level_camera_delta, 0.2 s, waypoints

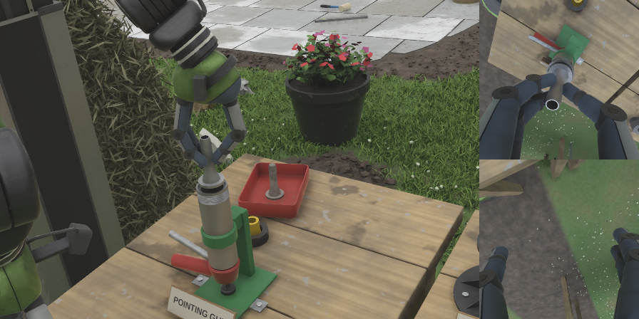R -243 415 373, 5 100 -7, 61 -8 -79, 126, tips 0 -75 146, 12 74 147, -12 74 147. L -84 371 693, -11 99 2, 98 11 -19, 4, tips 0 11 145, 12 -11 146, -12 -8 146. Camera 640, -5 48 87, 99 11 0

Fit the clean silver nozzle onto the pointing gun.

R500500500500500500500 L499509500500500500496t500488495i500513494m500509496
